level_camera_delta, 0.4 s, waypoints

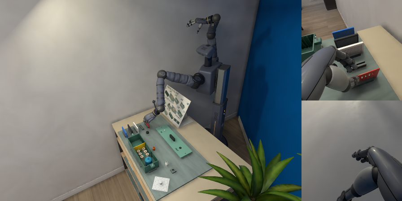R 363 393 1827, -58 73 37, -80 -60 -6, 96, tips 15 -12 123, 21 106 124, 4 106 125, -13 107 122, -28 104 102. L -143 1115 1410, -23 87 44, 89 0 46, 16, tips 15 -31 124, 24 -62 126, 6 -62 126, -10 -41 66, -21 -40 59. Base. Camera 1219, -5 53 84, 100 10 0

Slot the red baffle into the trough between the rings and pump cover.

R500500500 L499531501500500499501t500500500i500501500m500499500r500500500l500500500
